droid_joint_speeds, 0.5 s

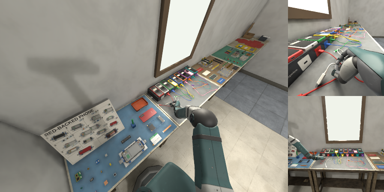R joints -43 70 83 -29 59, 564 519 15, 1 72 -70, 100 0 2, 0, tips 17 44 106, 18 58 107, 7 44 68. Torso joints 698. Base. Head 52 50. Camera -13 234 825, 40 51 -77, 79 -62 0

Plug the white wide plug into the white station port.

[0.03, 0.11, -0.16, 0.02, 0.03, 1.00, 0.000, -0.003, 0.001, 0.000, 0.000, 0.000, 0.000, 0.000, 0.003, 0.000, 0.000, 0.000, 0.000, 0.00, 0.00]
